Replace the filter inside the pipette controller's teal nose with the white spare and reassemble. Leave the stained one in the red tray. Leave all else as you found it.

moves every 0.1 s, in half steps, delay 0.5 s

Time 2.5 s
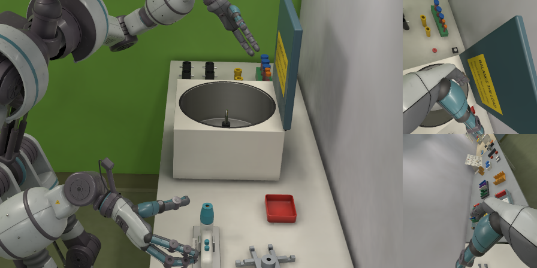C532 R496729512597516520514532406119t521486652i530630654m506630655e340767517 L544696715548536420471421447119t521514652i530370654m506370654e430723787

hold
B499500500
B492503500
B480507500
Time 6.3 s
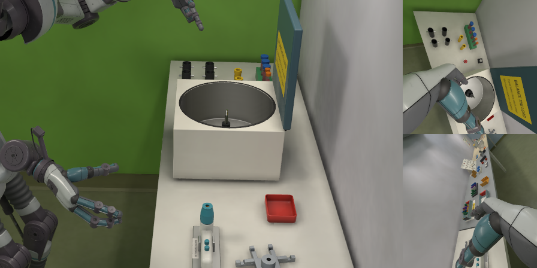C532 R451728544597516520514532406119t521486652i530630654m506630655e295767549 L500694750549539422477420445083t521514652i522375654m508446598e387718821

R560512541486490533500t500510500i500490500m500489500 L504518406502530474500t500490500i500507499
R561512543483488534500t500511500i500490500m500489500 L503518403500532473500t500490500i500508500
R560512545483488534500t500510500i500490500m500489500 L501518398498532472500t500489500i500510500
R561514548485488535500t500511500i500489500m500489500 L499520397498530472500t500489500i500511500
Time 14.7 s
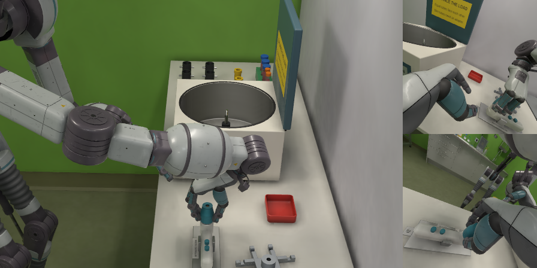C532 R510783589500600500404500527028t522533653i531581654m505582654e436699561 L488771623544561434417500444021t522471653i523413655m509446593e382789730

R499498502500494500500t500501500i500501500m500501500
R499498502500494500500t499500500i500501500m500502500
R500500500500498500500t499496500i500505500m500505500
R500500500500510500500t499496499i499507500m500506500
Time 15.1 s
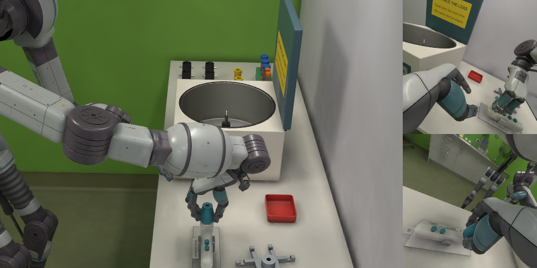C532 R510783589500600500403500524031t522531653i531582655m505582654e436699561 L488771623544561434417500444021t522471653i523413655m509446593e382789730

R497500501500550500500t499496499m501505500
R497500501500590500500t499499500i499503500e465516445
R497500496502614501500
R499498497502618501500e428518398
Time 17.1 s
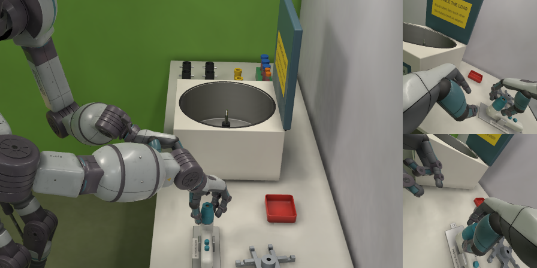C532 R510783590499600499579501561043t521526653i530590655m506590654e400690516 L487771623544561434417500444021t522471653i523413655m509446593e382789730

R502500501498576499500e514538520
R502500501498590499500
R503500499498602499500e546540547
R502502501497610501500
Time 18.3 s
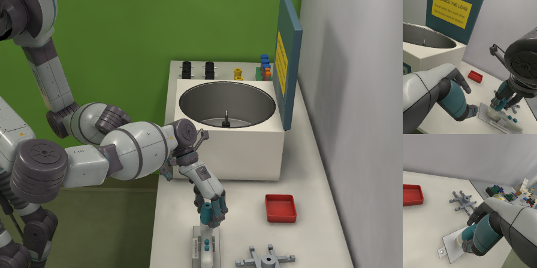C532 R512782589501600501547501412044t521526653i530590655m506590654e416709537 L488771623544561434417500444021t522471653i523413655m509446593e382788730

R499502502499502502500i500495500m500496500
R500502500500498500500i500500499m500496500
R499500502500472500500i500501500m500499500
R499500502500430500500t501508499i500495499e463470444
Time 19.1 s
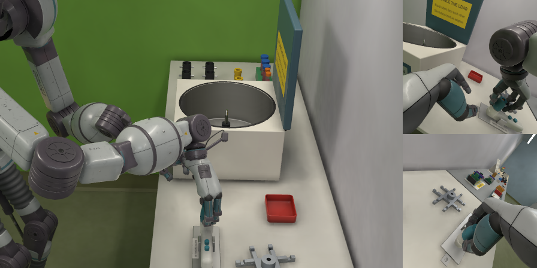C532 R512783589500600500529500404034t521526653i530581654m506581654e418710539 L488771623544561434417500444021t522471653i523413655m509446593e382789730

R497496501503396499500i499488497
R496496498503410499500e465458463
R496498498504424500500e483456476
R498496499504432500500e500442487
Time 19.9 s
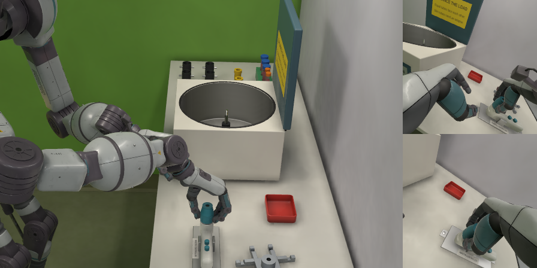C532 R511783590499600498600501505030t521530653i530581655m506581654e400695518 L488771623544561434417500444021t522471653i523413655m509446593e382788730

R500496496502450501500e511506510
R500496496502446501500
R499496497499442502500
R499496497502438501500e520542523
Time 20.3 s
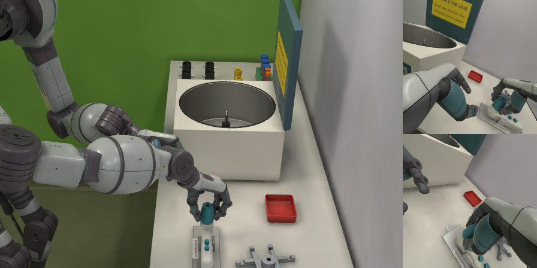C532 R510783590500600499586500551030t521531653i530581655m505581654e401686516 L488771623544561434417500444021t522471653i523413655m509446593e382789730

R499496497502434501500
R499496497500422500500
R499496497499408502500t501514497i499486496e564526565
R502498496499396502500
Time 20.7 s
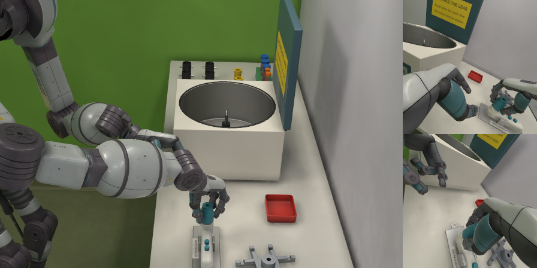C532 R510783590500600500562500579030t522531653i530581655m505581654e403691519 L488771623544561434417500444021t522471653i523413655m509446593e382788730

R502498496499386502500e595504602
R502498496497382501500
R502496496497380501500e591486618
R501496498496380500500
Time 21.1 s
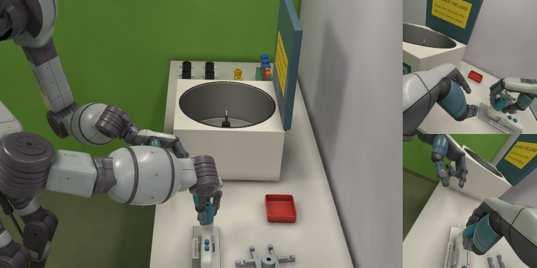C532 R510783590501600500517500599030t521531653i530581655m505581654e411698527 L488771623544561434417500444021t522471653i523413655m509446593e382788730

R503496499495384502500e564478601
R503498499495418502500
R503496499496462503500
hold
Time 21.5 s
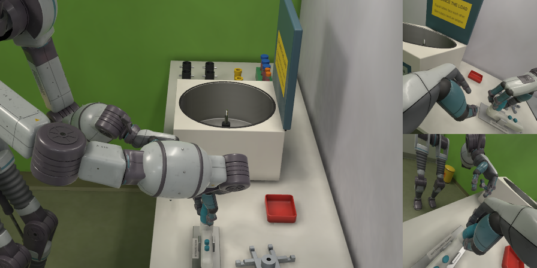C532 R510783589501600501442500581030t521531653i530581655m505581654e428698547 L487771623544561434417500444021t522471653i523413655m509446593e382789729

hold
hold
R500498500498496499500t500509498i500492498m500497499
R500498500498494499500t500502500i500499500m500499500
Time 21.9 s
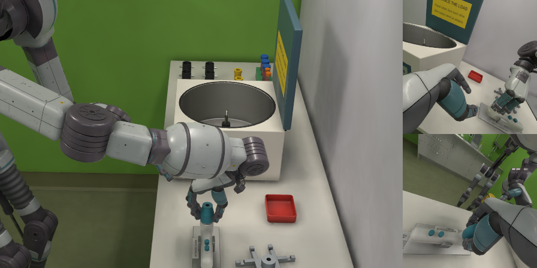C532 R510783589500600501404500528030t522530653i530581655m505581654e436696560 L488771623544561434417500444021t522471653i523413655m509446593e382789730

R500498500500492500500t500499500i500501500m500501500
R500498500500492500500
R500498500500494500500t500499500i500501500m500501500
R500498500500496500500m500501500
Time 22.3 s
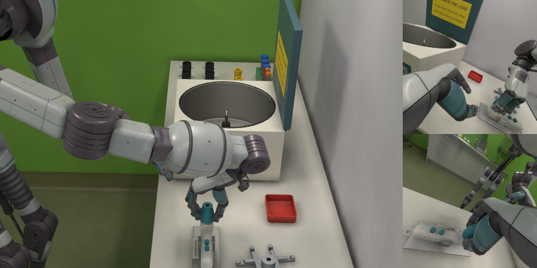C532 R510783589500600500404499527030t521530653i529581655m505581654e436696561 L488771623544561434417500444021t522471653i523413655m509446593e382789730

R500500500t500496500i500504500m500505500
R500500500500510500500t500495500i500509499m500508500
R499500502500548500500t500497500i500507499m500506500e485506472
R497500501500590500500
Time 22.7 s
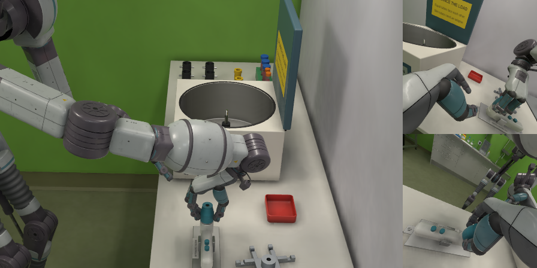C532 R510783589500600500402500521034t521528653i530583655m505582654e437695561 L488771623544561434417500444021t522471653i523413655m509446593e382789730

R496502498500614500500t500502500e444514410
R496500498502620501500i500499500
R500496500503620499500e416506385
R499498502503620499500
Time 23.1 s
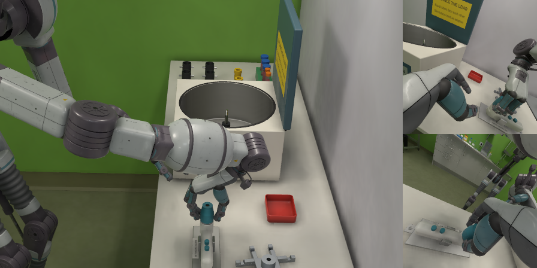C532 R510782589500600500403500526043t521524653i530588655m505588654e436696560 L487771623544561434417500444021t522471653i523413655m509446593e382789730

R499498502503614499500e407492394
R500496500504608497500
R502496501504594497500e430468430
R501498503504580497500e451456449
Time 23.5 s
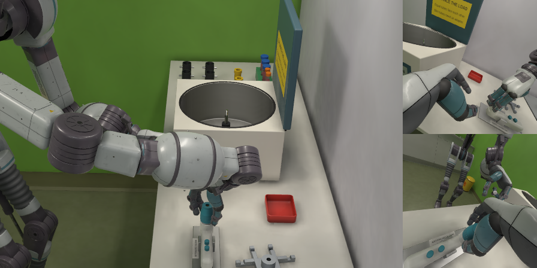C532 R510783589499600499448501585044t521525653i530590654m505589654e423698541 L488771623544561434417500444021t522471653i523413655m509446593e382788730

R501498503502570496500
R501502503501566498500
R501502503501558498500e492442485
R502498501501550498500
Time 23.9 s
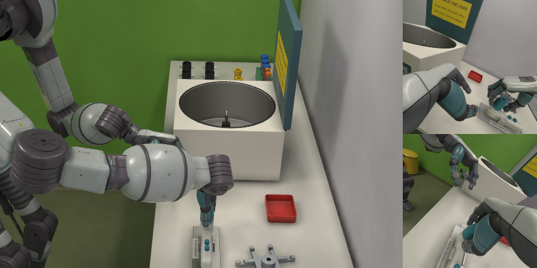C532 R510783590499600499523502597043t521526653i530589654m505589654e408695523 L487771623544561434417500444021t522471653i523413655m509446593e382789730

R500498500501544498500
R499500502501544498500e495484493
R499500502500546500500e484520488
R498502499500552500500e478550487
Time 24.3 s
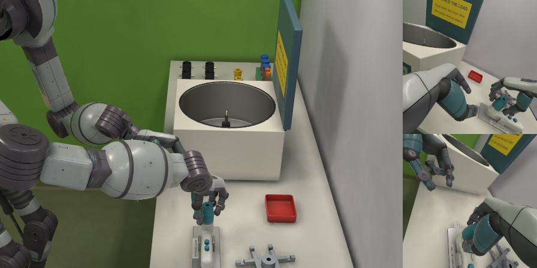C532 R510783590499600499566501576043t521526653i530589654m505589654e404684518 L487771623544561434417500444021t522471653i523413655m509446593e382788730

R501500498498560499500
R503500499498566499500
R504500500498572499500
R504500500498584499500e518544522
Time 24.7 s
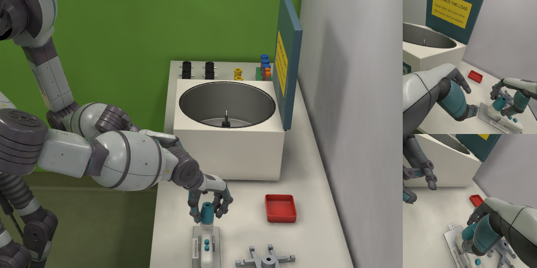C532 R510783590499600500586501551043t521526653i530589654m505589654e403680517 L487771623544561434417500444021t522471653i523413655m509446593e382789730

R503500499498594499500
R503500499498606499500e552538552
R501502498497614501500
R502502501497618501500e575540584
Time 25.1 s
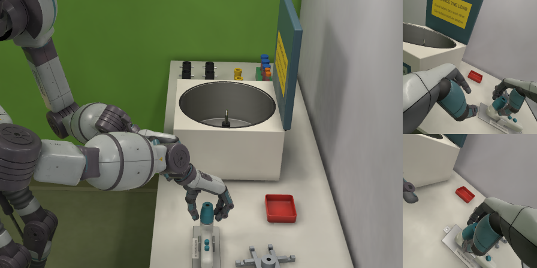C532 R510783590499600500599501512043t521526653i530589654m505589654e402690517 L487771623544561434417500444021t522471653i523413655m509446593e382789730

R499504502496614503500t500501500m501499500
R499502502496582503500t500505500i500496500m501495500
R497502501496544504500
R496502498496518503500t500505500m500495500e515500519
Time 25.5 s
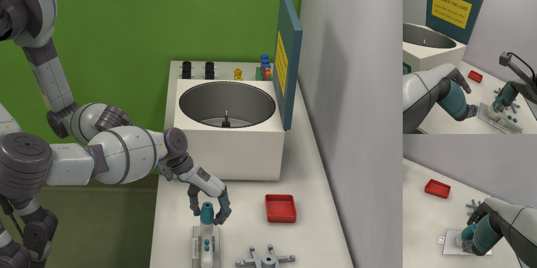C532 R511782589500600502585501447043t521526653i530589654m505589654e410698526 L487771623544561434417500444021t522471653i523413655m509446593e382789729

R498500499499508502500t500499500i500496500m500495500
R499500497499506502500i500496500m500495500
R500502500499504502500m500495500
Ri500496500m500495500
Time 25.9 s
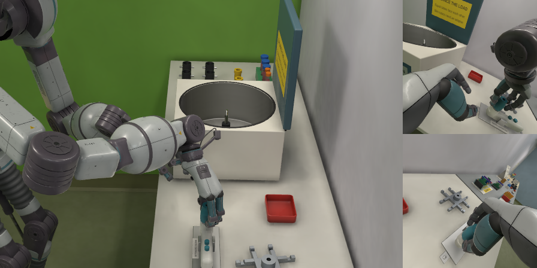C532 R511782589501600501534501406039t521528653i530588654m506587654e419705538 L488771624544561434417500444021t522471653i523413655m509446593e382789730

R499500502500492500500t500504500i501500500m500499500
R499500502500456500500t501511498i500496499m500498499
R501500503500414500500t501517497i500492498m500496498e454466435
R499500502500388500500t501518496i499490497m500493497
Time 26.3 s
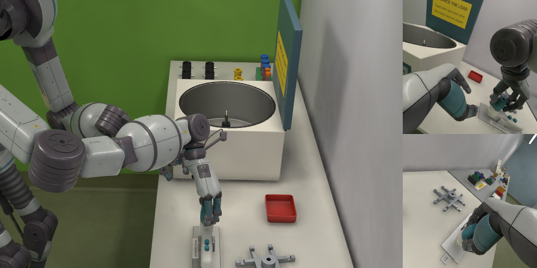C532 R511782589500600500528500404035t521527653i530583654m506581655e420704540 L487771623544561434417500444021t522471653i523413655m509446593e382788730

R497498501503380499500t501518496i500489497m500492497e430454416
R497500501503382499500t501518496
R497498501503388499500e439456439
R497498501503402499500
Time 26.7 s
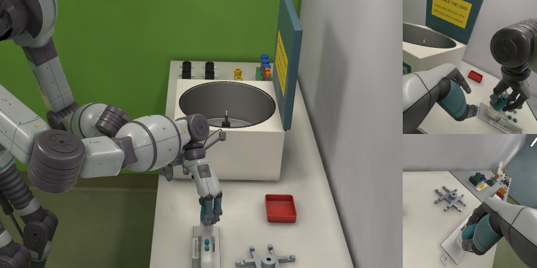C532 R511783590500600499545500411032t522529653i530582654m506581655e417702534 L488771623544561434417500444021t522471653i523413655m509446593e382788730

R498498499504418500500
R498500499504430500500e492450485
R498498499504436500500
R498498499503442499500e513446502
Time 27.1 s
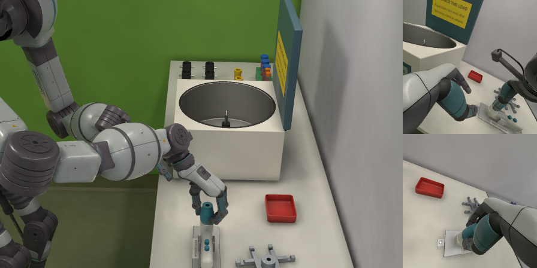C532 R511783590499600498596500471030t522530653i530581654m505580654e405693520 L487771623544561434417500444021t522471653i523413655m509446593e382789730

R498498499502448501500
R499498497502454501500
R499498497502454501500e506502505
R499498497502454501500
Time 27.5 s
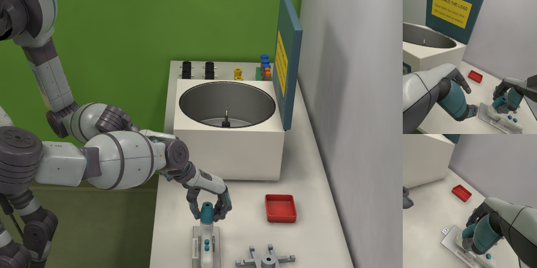C532 R510783590500600499596500527030t522530653i531581654m505580654e402684517 L487771623544561434417500444021t522471653i523413655m509446593e382788730

R499498497502448501500
R499498497502444501500e504554511
R499498497502440501500
R498498499500438500500
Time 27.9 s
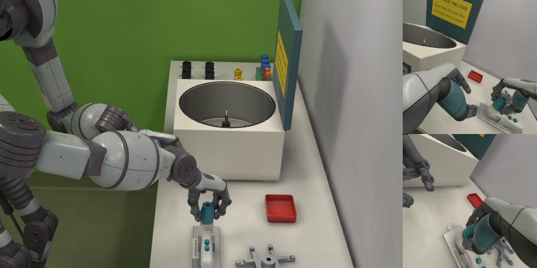C532 R510783590500600499581500559030t522530653i531581654m505580654e404680518 L488771623544561434417500444021t522471653i523413655m509446593e382789730

R498498499500426500500e538540541
R497498496499412502500
R499498497499398502500e577522578
R499500497499388502500t500517496i499489497m501491497
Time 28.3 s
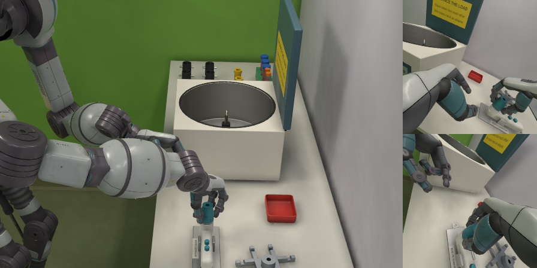C532 R510782590500600500554500584030t522531653i531581654m505580655e405689520 L488771623544561434417500444021t522471653i523413655m509446593e382788730

R499498497499382502500e593500610
R499498497497380501500
R501498498496380500500e579484615
R501500498496382500500
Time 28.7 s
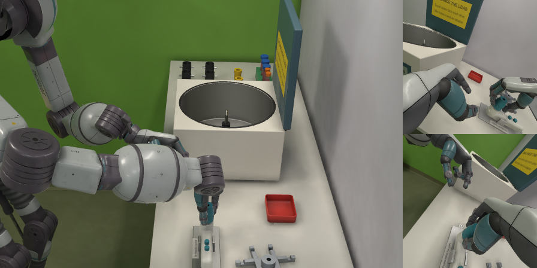C532 R510782590501600500503500600030t522531653i531581654m505581655e415696530 L488771623544561434417500444021t522471653i523413655m509446593e382788730

R501498498495410502500
R500498500495454502500
hold
hold
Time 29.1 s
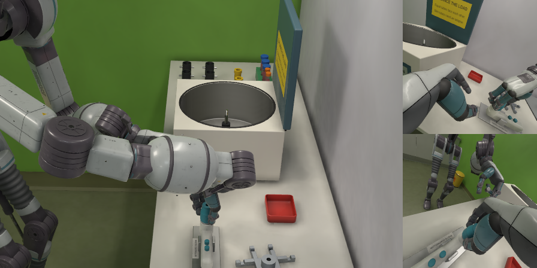C532 R510782589501600502429499570030t521531653i530581654m505580655e431696551 L488771623544561434417500444021t522471653i523413655m509446593e382788730

hold
R500500500500496500500t500513497i499493498m501494498
R500500500500494500500t500504499i500498499m500498499
R500500500500492500500t500499500i500501500m500501500e504490504
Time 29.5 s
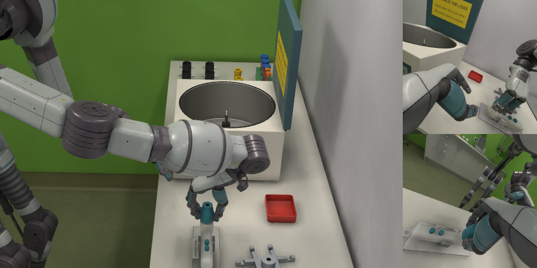C532 R510782589500600501404500527030t522530653i530581654m505580655e436695560 L488771623544561434417500444021t522471653i523413655m509446593e382788730

R500500500498492499500
R500498500498494499500t500499500i500501500m500501500
R500500500500496500500i500501500m500501500
Rt500497500i500503500m500504500
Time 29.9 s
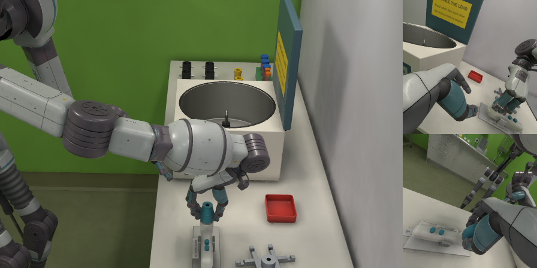C532 R510782589500600500403500526030t522530653i530581654m505580655e436695561 L488771623544561434417500444021t522471653i523413655m509446593e382788730

R500500500500510500500t500495499i500507500m500509499
R500500500500548500500t500496500m501509500
R498500499500590500500t500499500m501505500e465516440
R496502498500614500500t500502500
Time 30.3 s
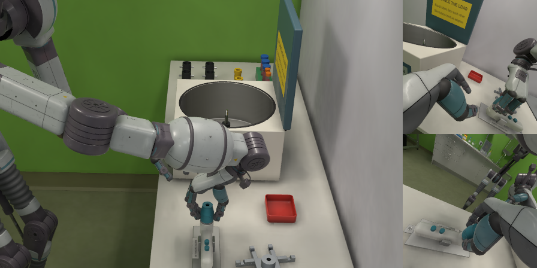C532 R510782589500600500402500521034t522527653i530582654m505581655e437693561 L487771623544561434417500444021t522471653i523413655m509446593e382788730

R498498499502620501500e429508391
R497500501503620499500
R499496502503620499500e408498383
R501494503504614497500
